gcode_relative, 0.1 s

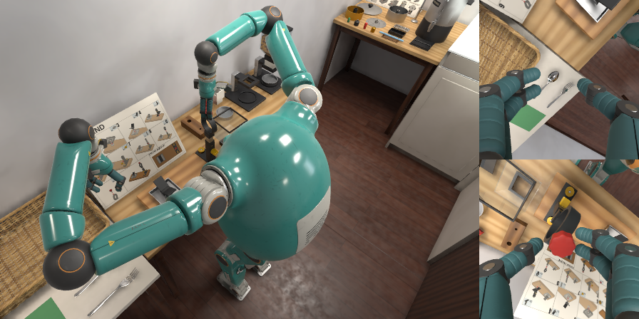R 312 -49 316, 0 1 -100, -60 80 1, 38, tips 0 -28 146, 12 27 146, -12 27 147. L 295 383 303, 1 0 -100, -79 -61 0, 44, tips 0 31 146, 12 -30 147, -12 -30 147. Base. Camera -299 487 1059, 40 -48 -79, -73 -68 4

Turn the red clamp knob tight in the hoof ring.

T1 G91 G1 X0.5 Y0.2 Z0.0 A-0.1 B-0.1 C12.3 S38.5
T2 G91 G1 X0.0 Y0.0 Z0.0 A0.0 B0.0 C0.0 S43.9
